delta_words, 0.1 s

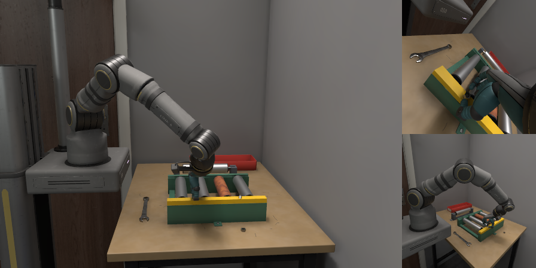R -16 388 907, 0 100 -1, -14 1 99, 16, tips 15 19 91, 14 59 92, 5 38 58. Base. Camera 465, 0 21 98, 100 -1 0

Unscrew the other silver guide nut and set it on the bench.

R right 1 up 1 near 2 tipaway 1 cw 38 close 1t500500500i500500500m500499503 B500500500
